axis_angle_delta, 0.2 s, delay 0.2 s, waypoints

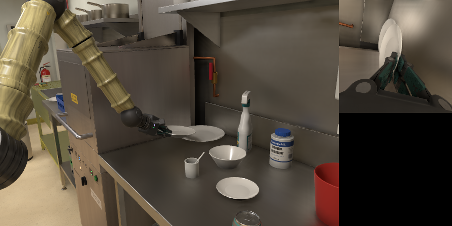R 752 -493 1002, 73 -43 -53, -46 27 -85, 4. Camera -425 -712 1425, 95 16 -27, 15 -99 -4

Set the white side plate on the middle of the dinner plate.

position: 7.2 -6.6 1.3; rotation: 0.02 -0.70 0.71 0.4; gripper: 0.0
